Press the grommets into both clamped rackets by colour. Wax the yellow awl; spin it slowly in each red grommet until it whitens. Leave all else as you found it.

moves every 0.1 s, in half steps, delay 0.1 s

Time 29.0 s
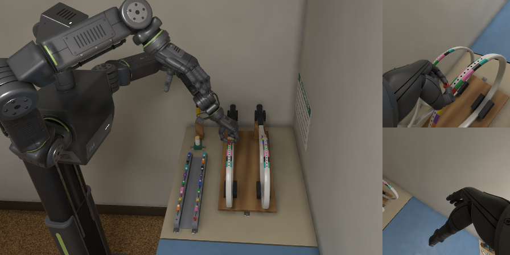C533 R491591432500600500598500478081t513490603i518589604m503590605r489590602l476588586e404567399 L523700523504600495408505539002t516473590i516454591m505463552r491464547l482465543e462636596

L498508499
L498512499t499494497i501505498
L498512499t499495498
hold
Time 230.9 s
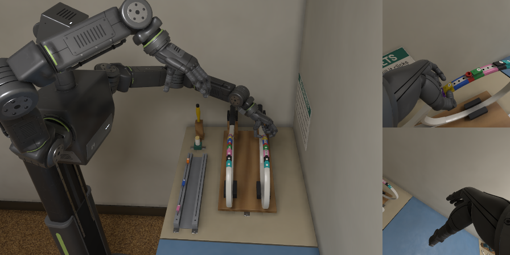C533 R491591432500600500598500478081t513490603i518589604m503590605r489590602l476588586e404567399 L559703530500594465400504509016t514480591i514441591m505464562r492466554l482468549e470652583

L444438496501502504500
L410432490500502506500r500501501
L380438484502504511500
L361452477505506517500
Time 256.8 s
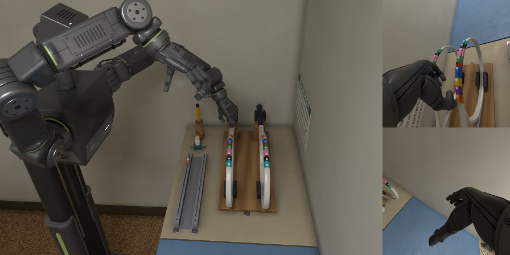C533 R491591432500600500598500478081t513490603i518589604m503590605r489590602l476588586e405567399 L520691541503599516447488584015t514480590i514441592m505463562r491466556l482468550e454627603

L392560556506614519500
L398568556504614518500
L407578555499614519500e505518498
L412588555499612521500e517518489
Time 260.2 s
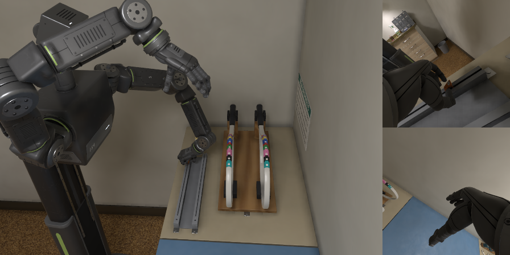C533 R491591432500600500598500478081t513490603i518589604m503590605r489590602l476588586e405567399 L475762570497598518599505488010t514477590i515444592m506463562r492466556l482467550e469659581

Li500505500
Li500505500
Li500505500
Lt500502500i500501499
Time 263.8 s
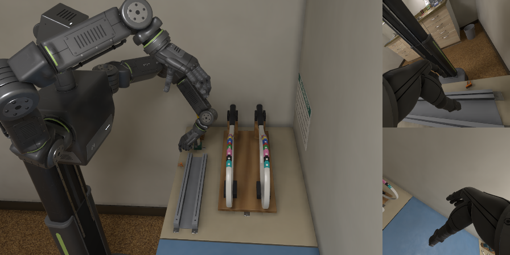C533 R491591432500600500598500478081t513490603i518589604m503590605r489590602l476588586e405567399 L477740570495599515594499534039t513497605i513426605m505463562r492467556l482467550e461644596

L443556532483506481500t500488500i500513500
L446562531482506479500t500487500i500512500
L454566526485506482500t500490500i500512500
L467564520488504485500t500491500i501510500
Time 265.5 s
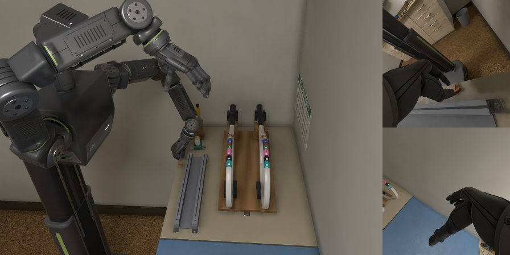C533 R491591432500600500598500478081t513490603i518589604m503590605r489590602l476588586e405567399 L467758576510599503595490530003t513472605i513449605m506463562r492467556l483467550e453650601

L496514499
L498514499
L498514499
L498512499
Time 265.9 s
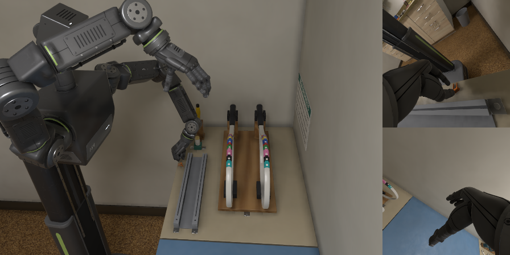C533 R491591432500600500598500478081t513490603i518589604m503590605r489590602l476588586e405567399 L467761576510599503595490530003t513472605i513449605m506463562r492467556l483467550e454652600

L496512499
L499512497
L499514497
L499514497
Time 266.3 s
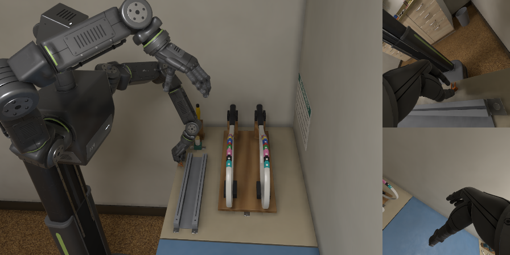C533 R491591432500600500598500478081t513490603i518589604m503590605r489590602l476588586e405567399 L467763577510599503595490530003t513472605i513449605m506463562r492467556l483467550e455654599

L498514499
L498514499
L498510499
hold
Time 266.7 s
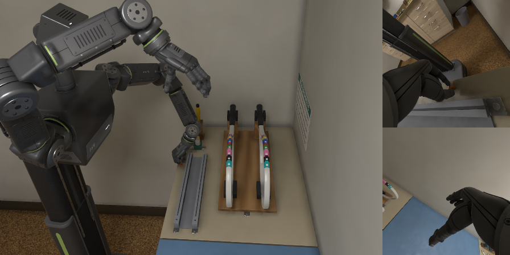C533 R491591432500600500598500478081t513490603i518589604m503590605r489590602l476588586e405567399 L467766576510599503595490530003t513472605i513449605m506463562r492467556l483467550e455655597

hold
hold
L498500499
Lt500497500i500502500
L498502499t500495500i500504500
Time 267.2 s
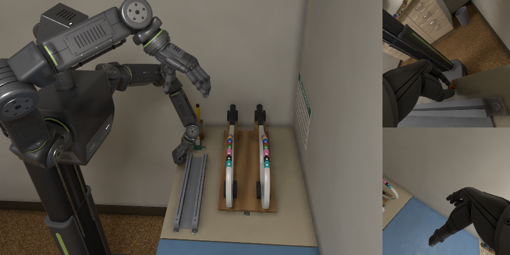C533 R491591432500600500598500478081t513490603i518589604m503590605r489590602l476588586e405567399 L467767576510599503595490530003t513472605i513449605m506463562r492467556l483467550e455656597

Lt500495500
Lt500495500i501505500
Lt500500499i501506500
Li501507499
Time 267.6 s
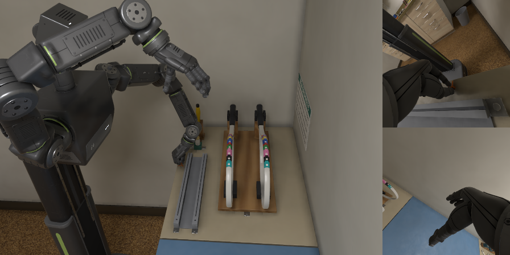C533 R490591432500600500598500478081t513490603i518589604m503590605r489590602l476588586e405567399 L467767576510599503595490530000t513469605i513451606m506463562r492467556l483467550e455656597

Lt500493498i501505498
L500502500t500491498i501506497m500500498r500500498l500500498
Lm500500497
Lt500494499r500500497l500500498
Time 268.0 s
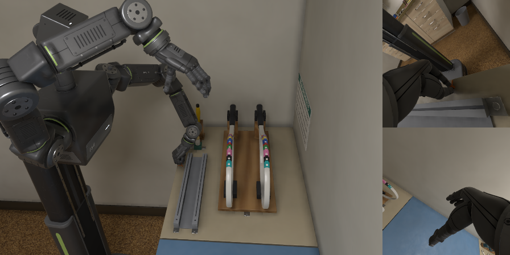C533 R491591432500600500598500478081t513490603i518589604m503590605r489590602l476588586e405567399 L467767576510599503595490530000t513468604i514455605m506463562r492467555l483467550e456656597

Lm500500498l500500498
Lm500500498
hold
L496496499r500499499l500499499
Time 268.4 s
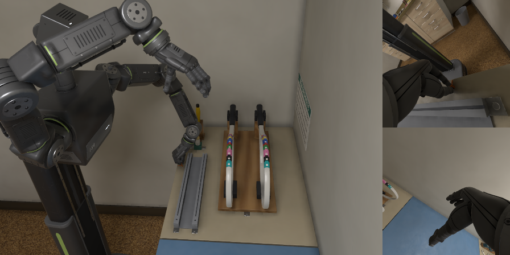C533 R491591432500600500598500478081t513490603i518589604m503590605r489590602l476588586e405567399 L467767576510599503595490530000t512467605i514454605m506463558r492467552l482467547e455656597

L496494499
L498488499
L498484499
hold
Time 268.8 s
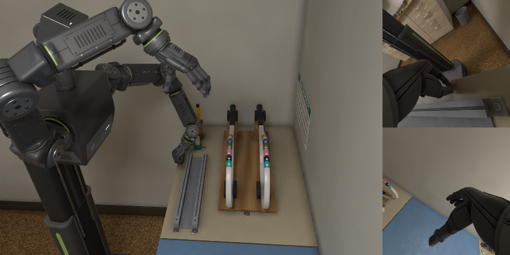C533 R491591432500600500598500478081t513490603i518589604m503590605r489590602l476588586e405567399 L467766576510599503595490530000t512467605i514454605m506463558r492466551l482466546e455656597

hold
L499496497
hold
Lt502495498i501504499
hold
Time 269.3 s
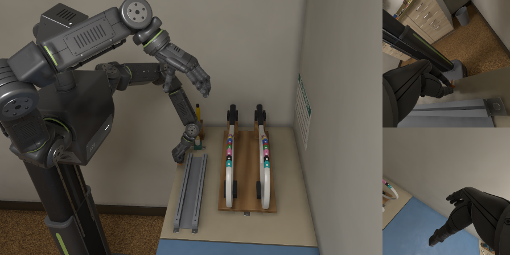C533 R491591432500600500598500478081t513490603i518589604m503590605r489590602l476588586e405567399 L467765576510599503595490530000t512467605i514454605m506463558r492466551l482466546e455655598

L498494499
L499476497501500498500
L501454496499500496500
L507434492500502489500
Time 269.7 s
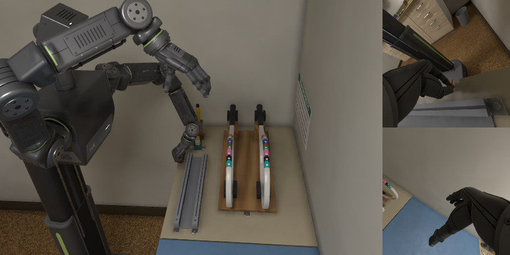C533 R491591432500600500598500478081t513490603i518589604m503590605r489590602l476588586e405567399 L467765576510599503595490530000t513466604i514453606m506463558r492466551l482466546e455654598

L514426486499504480500
L519432477498506470500
L522446470495508460500
L521460465496508454500
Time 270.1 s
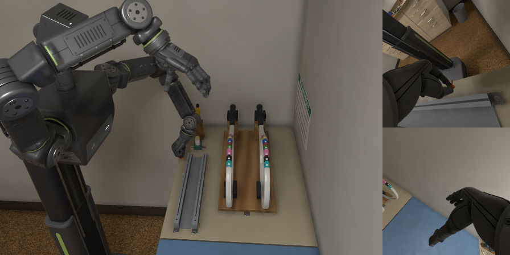C533 R491591432500600500598500478081t513490603i518589604m503590605r489590602l476588586e405567399 L469754575519598502594481528000t513466604i514453606m506463558r492466551l482466546e450647604

L518472462494508451500
L514480462493506450500
L510486461491506450500
L506490460490506452500
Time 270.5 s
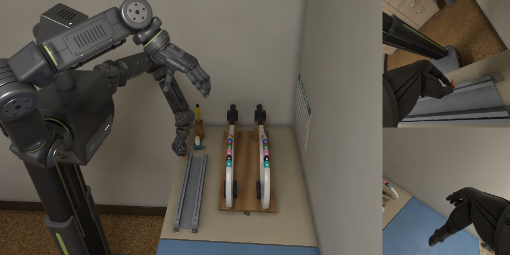C533 R491591432500600500598500478081t513490603i518589604m503590605r489590602l476588586e405567399 L473749570540592500589462525000t513466604i514453606m506463558r492466551l482466546e444643608

L504492461490504452500
L502494460490504452500
L499496461487502453500
L498498459487502453500
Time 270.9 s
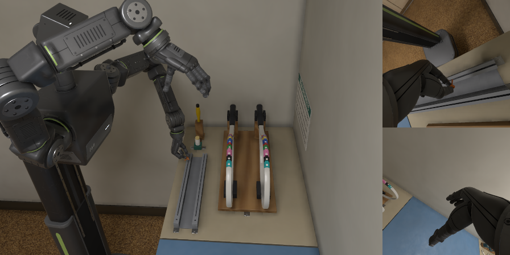C533 R491591432500600500598500478081t513490603i518589604m503590605r489590602l476588586e405567399 L475747564562578495577441525000t513466604i514453606m506463558r492466551l482466546e440643610

L494500459485500454500
L494502457485500454500
L492504459485498454500
L491506456485498454500
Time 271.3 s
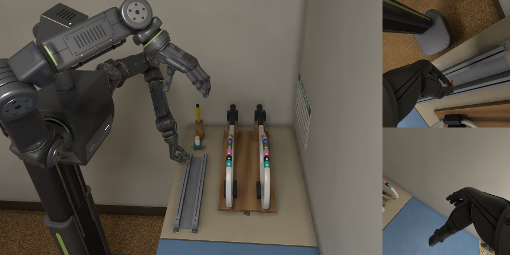C533 R491591432500600500598500478081t513490603i518589604m503590605r489590602l476588586e405567399 L476747557581558489558424530000t513466604i514453606m506463558r492466551l482466546e438646610

L489508455483496453500
L487510453482494455500
L484512450480494456500e503568474
L480520450480492456500
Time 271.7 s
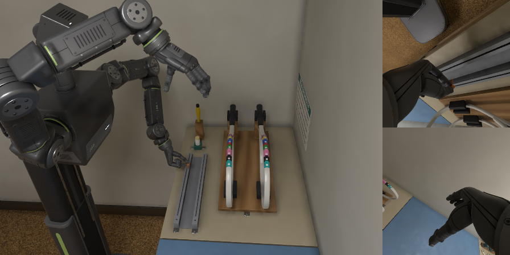C533 R491591432500600500598500478081t513490603i518589604m503590605r489590602l476588586e405567399 L475748551593536487538415537000t513466604i514453606m506463558r492466551l482466546e437654609

L476528451481492459500
L473540456485494467500
L474546467487494476500
L480538480
